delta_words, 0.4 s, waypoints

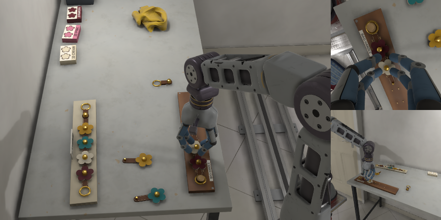R 90 928 751, -3 99 -12, -97 0 25, 15, tips 18 -16 147, 18 15 147, -18 16 147, -18 -16 147. Base. Camera 978, 0 72 69, 100 -1 0

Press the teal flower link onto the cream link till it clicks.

R left 47 up 14 near 54 tipaway 1 cw 24 tipright 1 open 3t500499500i500501500m500501500r500499500 B500500500
